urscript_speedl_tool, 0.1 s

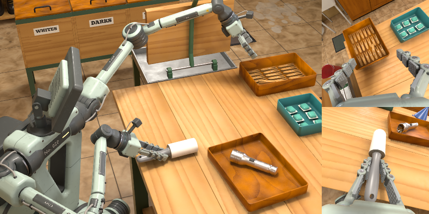R -44 1178 1380, 76 58 27, 34 0 -94, 25. L 331 1015 1814, 59 81 0, 1 0 -100, 116. Camera 1205, -2 58 82, 100 4 0

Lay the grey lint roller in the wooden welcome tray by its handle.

speedl(in_tool([0.031, 0.000, -0.021, 0.00, 0.00, 0.00]), a=5) # right
rq_move(255) # right
speedl(in_tool([0.000, 0.000, 0.000, 0.00, 0.00, 0.00]), a=5) # left
rq_move(1) # left
